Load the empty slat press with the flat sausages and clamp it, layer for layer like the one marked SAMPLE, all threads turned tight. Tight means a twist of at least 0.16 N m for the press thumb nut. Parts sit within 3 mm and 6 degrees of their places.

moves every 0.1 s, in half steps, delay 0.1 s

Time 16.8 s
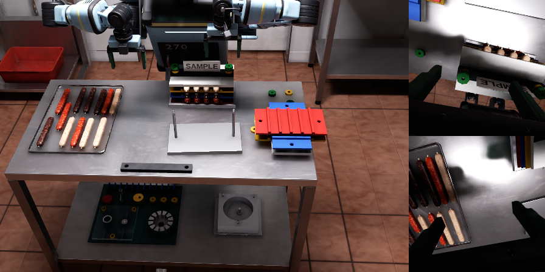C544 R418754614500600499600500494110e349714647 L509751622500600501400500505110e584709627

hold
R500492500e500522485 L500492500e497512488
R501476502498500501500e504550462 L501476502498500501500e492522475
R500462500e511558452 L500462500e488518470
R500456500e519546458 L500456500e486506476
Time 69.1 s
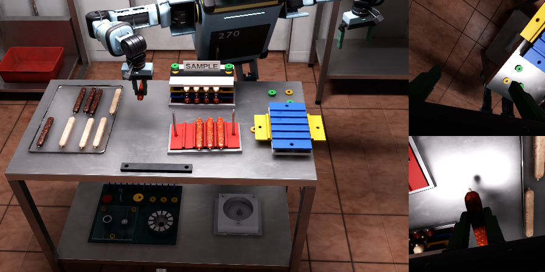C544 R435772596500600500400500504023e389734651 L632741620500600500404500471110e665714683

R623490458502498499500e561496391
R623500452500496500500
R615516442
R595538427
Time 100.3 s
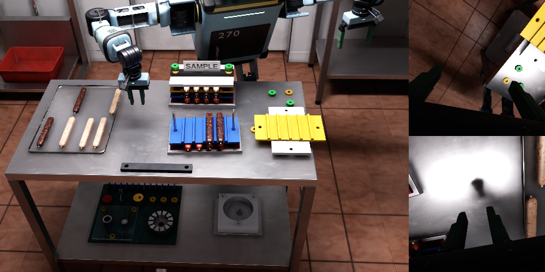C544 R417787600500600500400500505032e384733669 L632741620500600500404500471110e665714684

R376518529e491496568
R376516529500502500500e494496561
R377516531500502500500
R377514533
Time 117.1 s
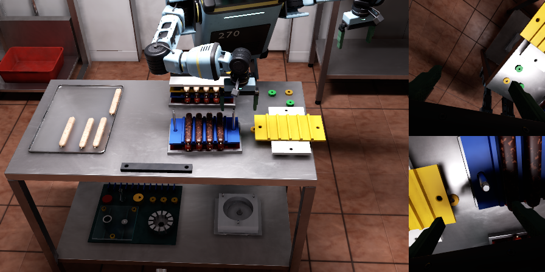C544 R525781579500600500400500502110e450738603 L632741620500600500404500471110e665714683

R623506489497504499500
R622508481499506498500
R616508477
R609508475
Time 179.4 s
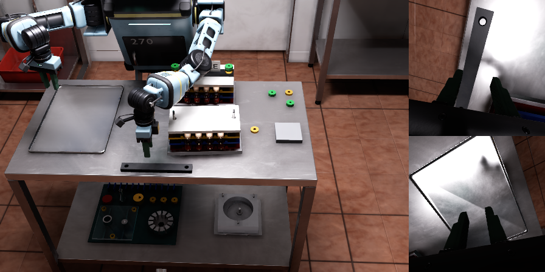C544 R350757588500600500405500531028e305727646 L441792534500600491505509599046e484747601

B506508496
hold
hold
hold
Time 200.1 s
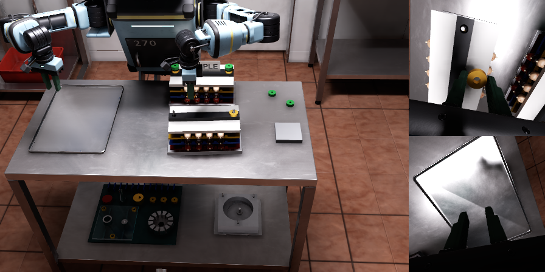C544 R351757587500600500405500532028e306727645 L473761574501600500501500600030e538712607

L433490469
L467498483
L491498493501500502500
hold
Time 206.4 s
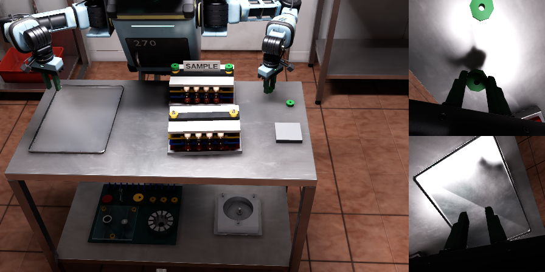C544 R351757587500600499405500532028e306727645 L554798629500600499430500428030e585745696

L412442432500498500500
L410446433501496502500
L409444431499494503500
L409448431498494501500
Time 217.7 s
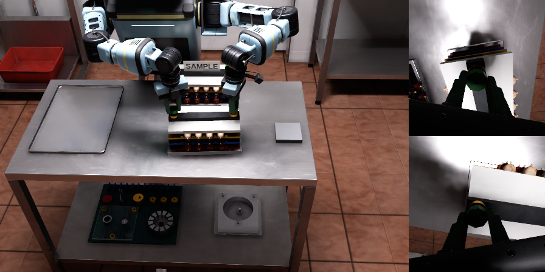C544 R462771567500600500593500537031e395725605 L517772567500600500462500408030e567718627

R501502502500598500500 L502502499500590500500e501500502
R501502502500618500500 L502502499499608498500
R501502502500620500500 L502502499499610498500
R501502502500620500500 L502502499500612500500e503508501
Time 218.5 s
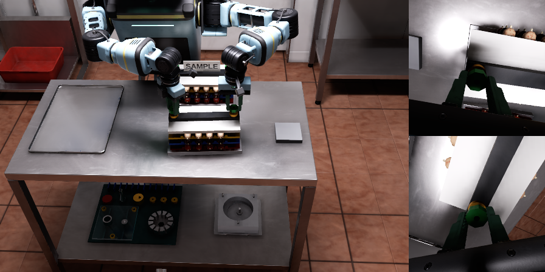C544 R462771567500600500549500413031e395724606 L517772567500600500401500516031e567720626

R500502500500620500500 L502502499499610498500
R502502499500618500500 L502502499499610498500e501504497
R502504499501618502500 L502502499500608500500
R502504499501618502500 L502502499499608498500e502502499
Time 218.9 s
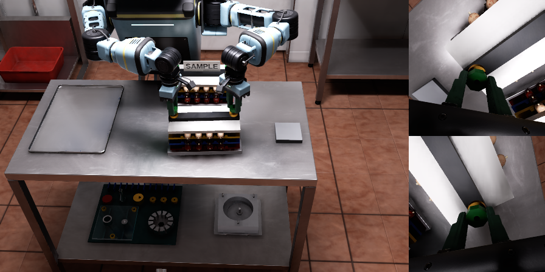C544 R462771567501600500453500412031e395723606 L517772567500600500453499588031e567721626

R500504500500618500500e498486501 L502502499497610499500
R500504500500618500500 L502502499498610501500
R500504500501620502500 L502502499500610500500
R500504500501620502500 L502502499499608498500e503502501
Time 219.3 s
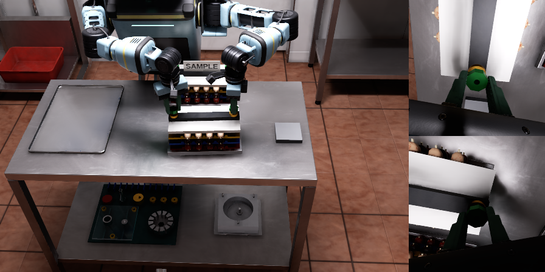C544 R462771567501600500402501480031e395720606 L517772567500600501532500595031e567722626

R500504500501618502500 L502502499498608501500
R500504500501618502500 L502502499498608501500
R500504500501618502500 L502502499498610501500e503502503
R500504500501618502500 L502502499500610500500
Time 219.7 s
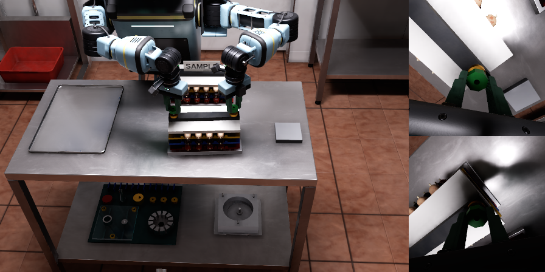C544 R462771567501600500422501563031e395719606 L517772567500600500590500543031e567723626

R500504500501620502500 L502502499499610498500
R500504500501618502500 L502502499498608501500
R500504500501610502510 L502502499500602500510e503504503
R500504500501570502508 L502502499499564498508
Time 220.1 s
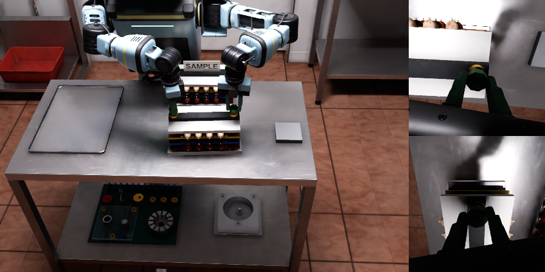C544 R462771567501600499499501600031e395717607 L517772568500600500593500464033e567724626

L500500500498524501500
R498498501500504500500
hold
hold
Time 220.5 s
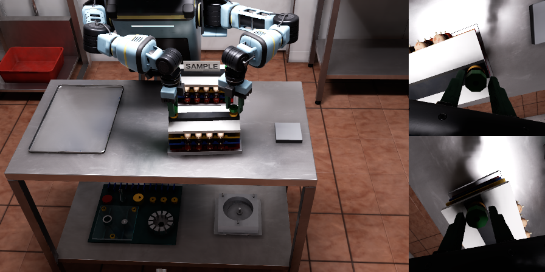C544 R462771567500600500520500598039e396717607 L518773568500600500584500446039e567724626

hold
R502500499502452499500 L500500500500452500500
R502500499502404499500 L500500500500404500500e497494497
R500502500500388500500 L500500500502386499500
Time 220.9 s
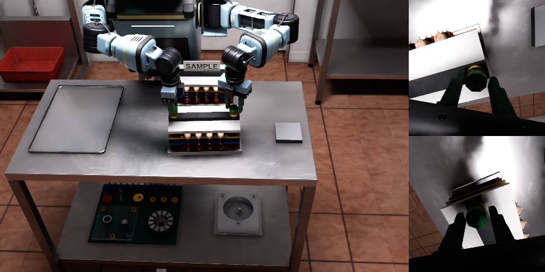C544 R462771567500600500506500600039e396717607 L518772568500600500591500459039e567724626

R500500500500386500500 L499500498501384502500e497490499
R500500500500384500500 L500502500501384502500
R500500500499384498500 L500500500500384500500
R500502500499384498500 L501502502502384499500
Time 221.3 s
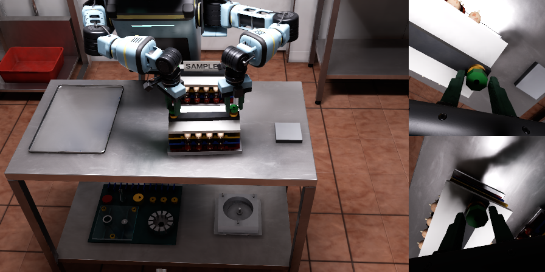C544 R462771567500600500429500571039e396719606 L517772567499600500591501541039e567722626

R500500500500384500500 L500500500500384500500e501492502
R500500500500384500500 L500500500500384500500
R500500500500386500500 L500498500500384500500
R500500500500384500500 L500500500501382502500e499494498
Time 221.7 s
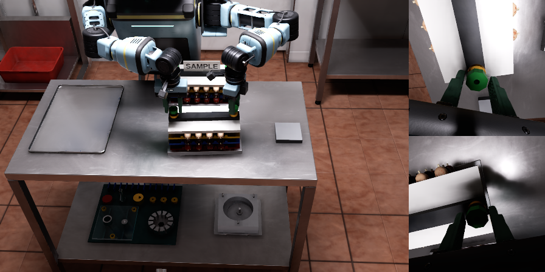C544 R462771567500600500402500482039e395721606 L518772568500600500518500598039e567722626

R500500500500384500500 L500500500501384502500
R500500500500384500500 L500500500501384502500
R500500500500384500500 L500502500500384500500e500494500
R500500500500386500500 L500500500502386499500
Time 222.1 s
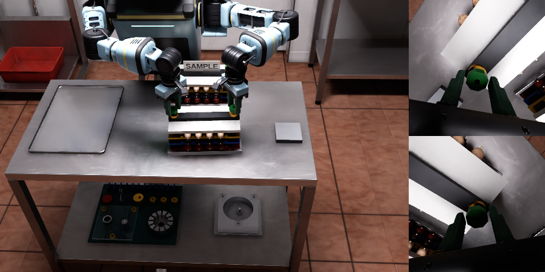C544 R462771567500600500449500414039e395722606 L518773568500600500436500577039e567721627

R500500500502386499500 L500498500501384502500e499492503
R500502500502384499500 L500502500501384502500
R500500500500386500500 L500500500500384500500e497494499
R500498500500384500500 L500498500500384500500
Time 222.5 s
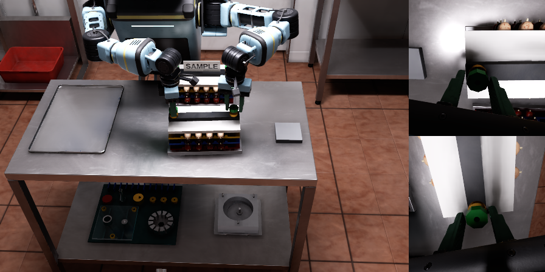C544 R462771567500600500532500405039e395724605 L518773567500600500400500502039e567719627

R500502500500384500500 L500500500500384500500e498490501
R500500500500386500500 L500500500501384502500
R500500500500386500500 L500500500501384502500
R500502500502384499500 L500502500501384502500e498492501
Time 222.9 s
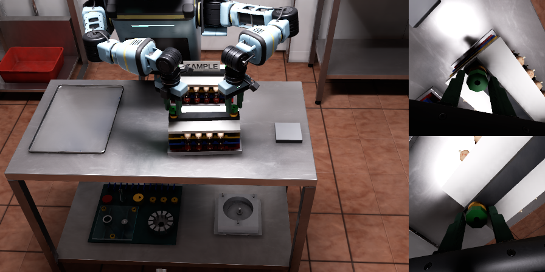C544 R462771567500600500592500462039e395724605 L518772568500600500433500425039e567718627

R500500500502384499500 L500500500500384500500
R500500500500384500500 L500500500500384500500
R500500500500392500500 L500500500500390500500
R500500500500420500500 L500500500500420500500e498492501
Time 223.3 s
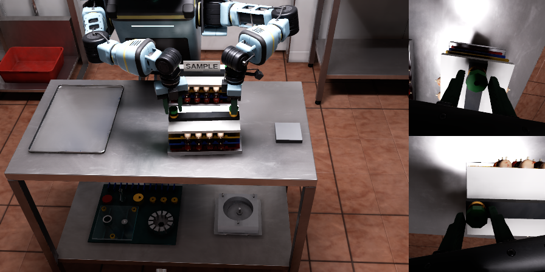C544 R462771567500600500589500545039e395725605 L518773568500600500513500401039e567717627

R500500500500454500488 L500500500500454500488
R500500500500480500500 L498500501500480500500
hold
hold
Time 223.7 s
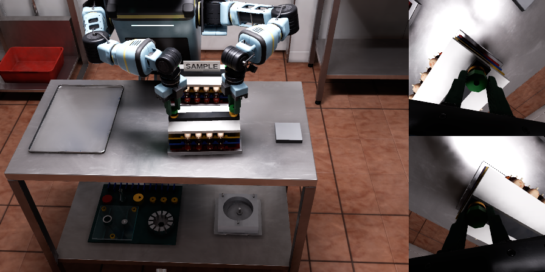C544 R462771567500600500572500570031e395725605 L518772568500600500543500410031e566716627

hold
R502500499500500500495 L500500500500500500495
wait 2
R500500500500548500500 L500500500500548500500
R500500500500598500500 L500500500500598500500
R500500500500616500500 L500500500500618500500e499504498
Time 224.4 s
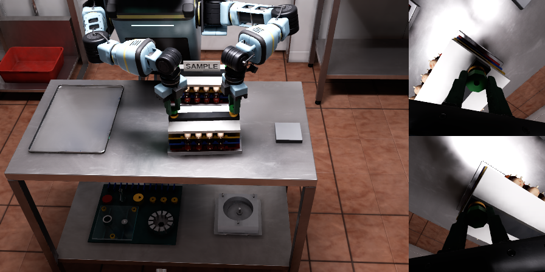C544 R462771567500600500586500551031e395725605 L518773568500600500520500402031e567717627

R502500499500616500500 L500500500500618500500
R500500500500618500500 L500500500500618500500
R500500500500620500500 L500500500500618500500e499506498
R500500500500620500500 L501500502500620500500
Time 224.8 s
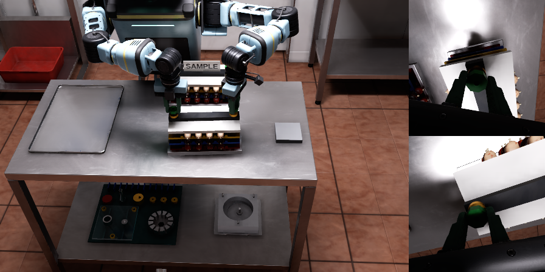C544 R462771567500600500594500467031e395725605 L517773567500600500438500422031e567718627

R500500500498618501500 L501500502499620498500e500502500
R500500500501618502500 L501500502499618498500
R500500500500618500500 L501500502500618500500
R500500500498616501500 L501500502500618500500e501506502
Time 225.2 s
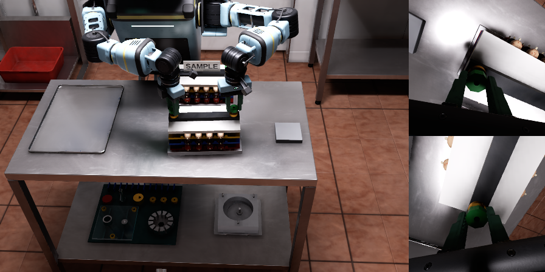C544 R462771567501600500534500406031e395724605 L517773567500600500400500499031e567720626

R500500500501616502500 L501500502499618498500
R500502500501618502500 L503500501500618500500
R500502500501618502500e499490503 L503500501500618500500e504502500
R500502500501618502500 L503500501497618499500
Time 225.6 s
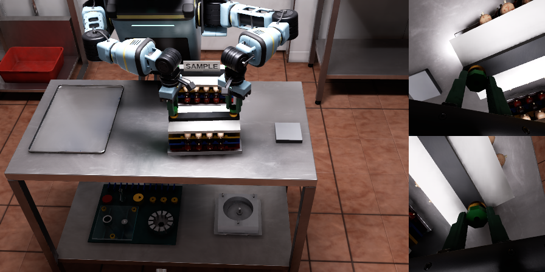C544 R462771567501600500461500408031e395723606 L517773567500600501427499568031e567721626

R500502500501616502500 L503500501497618499500
R500502500501618502500 L504500500499618498500e503504501
R500502500501618502500 L504500500499616498500
R500502500501618502500 L504500500497618499500
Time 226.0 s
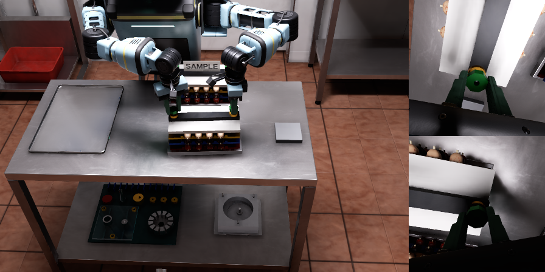C544 R462771567501600500402501482031e395721606 L517773568500600501517499598031e567722626

R500502500501618502500 L504500500497618499500e503500503
R500502500501618502500 L504500498497618499500
R500502500501616502500 L504500498498618501500
R500502500501618502500 L504500498500618500500
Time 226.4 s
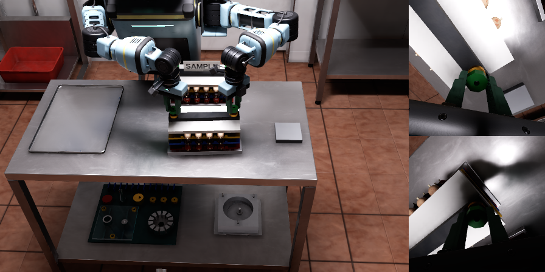C544 R462771567501600500423501564031e395719606 L517773568500600500587500550031e567723626

R500502500501618502500 L504500498498616501500e503502503
R500502500501618502500 L502500499498618501500
R500502500501610502510 L501500497497610499510
R500502500501568502508 L501500497498570501508
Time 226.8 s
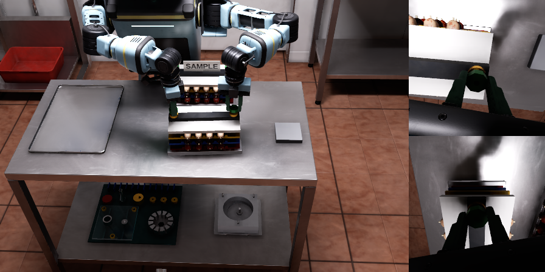C544 R462771567501600499499501600031e395718607 L517773568500600501594500466031e567724626

L502500499500526500500
R500498500502504499500
hold
R500500500500500500500 L498502501500500500500
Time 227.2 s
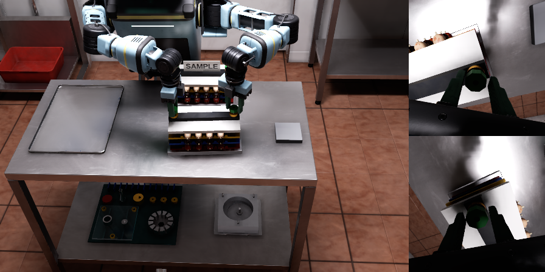C544 R462771567500600500520500598039e396718607 L518773568500600500585500447039e567725626

hold
L500500500
hold
R500500500500492500500 L500500500500492500500e502490504
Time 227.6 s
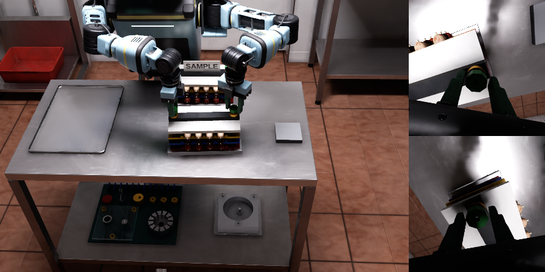C544 R462771567500600500520500598039e396718607 L518773568500600500585500447039e567725626

R500500500500452500500 L500500500500452500500
R500500500500410500500 L500498500500410500500
R500502500500390500500 L500502500500390500500
R500500500500386500500 L500500500500386500500e501494502
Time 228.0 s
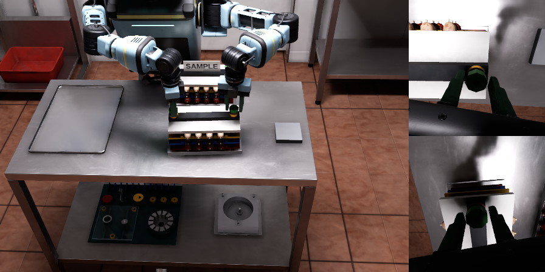C544 R462771567500600500465500594039e395719606 L517773568500600500600500500039e567724626

R500500500500386500500 L500500500501386502500
R500500500500386500500 L499500498501386502500
R500500500502386499500 L500502500500384500500e501494502
R500500500500384500500 L500500500500384500500
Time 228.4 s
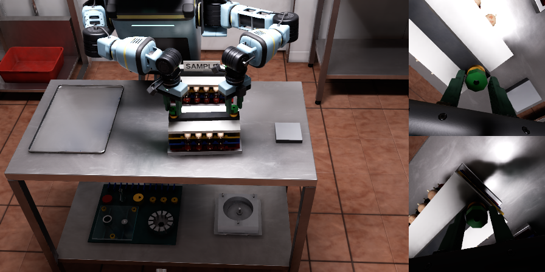C544 R462772567500600500407500536039e395721606 L517773568500600500566500575039e567723626

R500500500499384498500 L500498500500386500500
R500500500500384500500 L500500500503384501500e500492500
R500500500500384500500 L500500500503384501500
R501500502500384500500 L500500500500384500500
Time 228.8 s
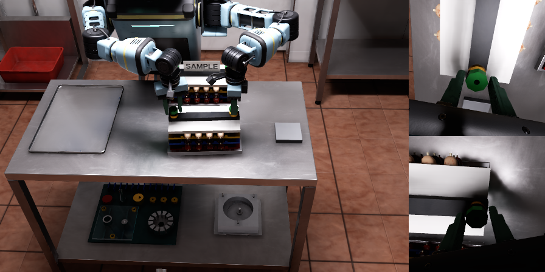C544 R462772567500600500412500453039e395722606 L517773568500600500487500599039e567721626

R500500500500386500500 L500500500500386500500e500496500
R500500500500386500500 L500500500500386500500
R500500500502386499500 L500500500500386500500e498492501
R500500500502386499500 L500502500501386502500
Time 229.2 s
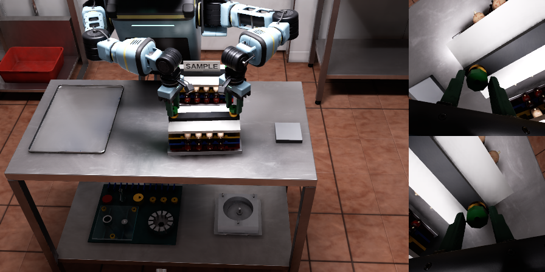C544 R462771567500600500477500403039e395723606 L518773568500600500417500555039e567720626

R500500500500384500500 L500498500501384502500
R500500500500384500500 L500500500500384500500e498492501
R500500500500386500500 L500500500500386500500
R500500500499386498500 L500500500501386502500
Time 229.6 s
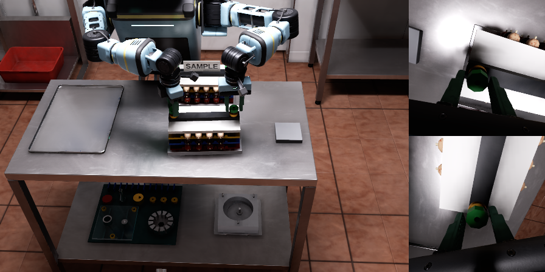C544 R462771567500600500550500413039e395724606 L517773568500600500401500484039e567720627

R500500500500386500500 L500500500501386502500e499490503
R502500499500386500500 L500500500500386500500
R502500499502384499500 L500498500500384500500
R500500500500384500500 L500500500501384502500
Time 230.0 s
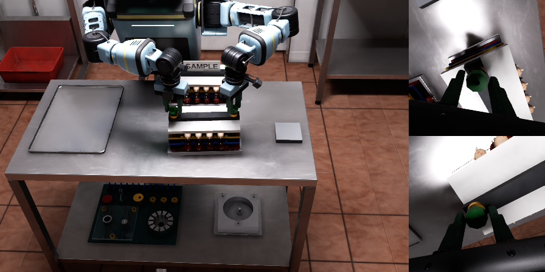C544 R462771567501600500600499492039e395725605 L517773568500600500457500410039e567718627

R500500500500386500500 L500500500501388502500e498492501
R498500501500398500500 L500502500500400500500
R498500501500412500488 L500500500500416500488
R500500500500442500500 L500500500500448500500
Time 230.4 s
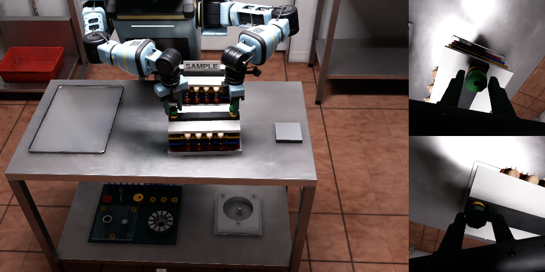C544 R462771567500600500578500562032e395726605 L517773568500600500529500404032e566717627

L500500500500480500500
R502500499500496500500
R502500499500500500494 L500500500500500500494
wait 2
R502500499500548500500 L500500500500548500500e501498502
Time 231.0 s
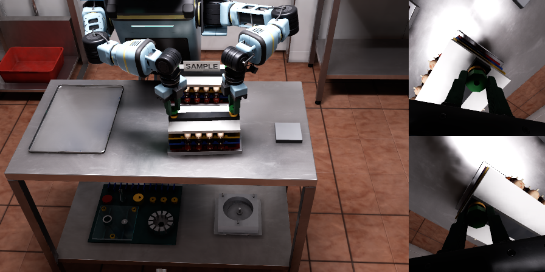C544 R462771567500600500571500570031e395726605 L517773568500600500538500407031e566717627

R502500499500598500500 L500500500500598500500
R502500499500618500500 L500500500500616500500
R502500499500618500500 L500500500500616500500e499504498
R502500499500620500500 L500500500500618500500
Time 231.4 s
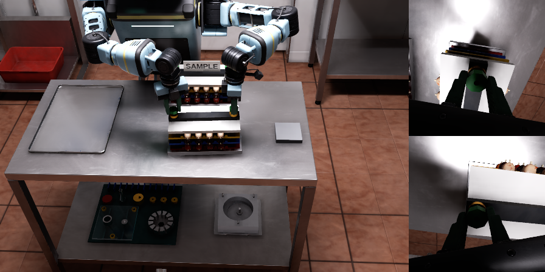C544 R462771567500600500597500522031e395725605 L517773567500600500483500402031e567718627

R500500500500620500500 L500500500499616498500
R500500500500620500500 L501500502499616498500e500502500
R500502500501620502500 L501500502500618500500
R500502500501618502500 L501500502500618500500
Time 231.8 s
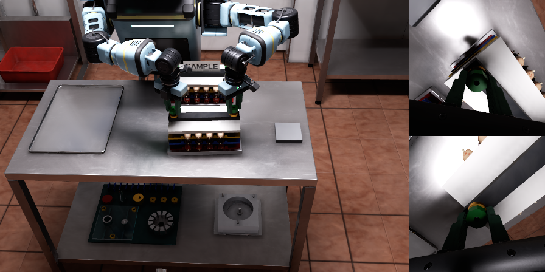C544 R462771567501600500572500430031e395725605 L517773567500600500408500460031e567719627

R500502500500618500500 L501500502500616500500e499508498
R500502500500618500500 L501500502499616498500
R500502500501618502500 L503500501499618498500e501504497
R500502500501618502500 L503500501499618498500
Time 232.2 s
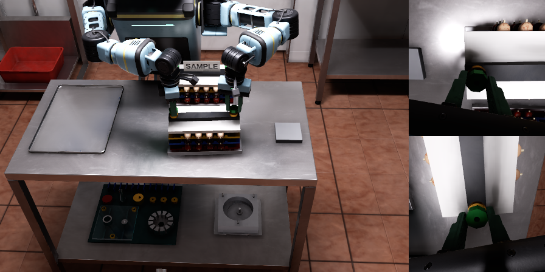C544 R462771567501600500492500400031e395724606 L517773567499600500410500544031e567721626

R500502500500618500500e500488500 L503500501499616498500e500502500
R500502500500618500500 L503500501499616498500
R500502500501616502500 L503500501499616498500
R500502500501618502500 L503500501499618498500e503502501
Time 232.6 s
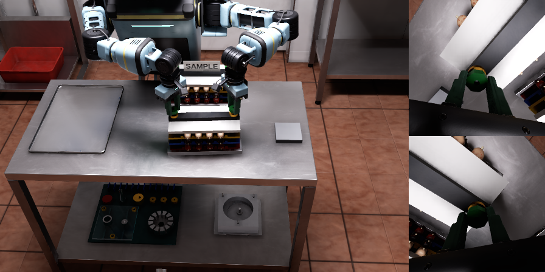C544 R462772567501600500425501434031e395722606 L517773567499600500465500594031e567721626

R500502500498618501500 L503500501499618498500
R500502500499618503500 L502500499499618498500
R500502500501616502500 L502500499500616500500e503502503
R500502500500616500500 L502500499500616500500
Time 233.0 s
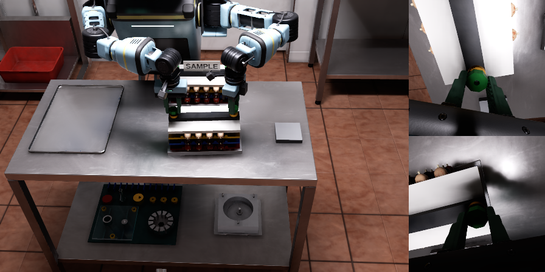C544 R462772567500600500403500526031e395720606 L517773568500600500559500581031e567723626

R501502502500618500500 L502500499500616500500
R500502500501618502500 L502500499498616501500e503502503
R500502500501616502500 L502500499498616501500
R500502500500618500500 L502500499498618501500
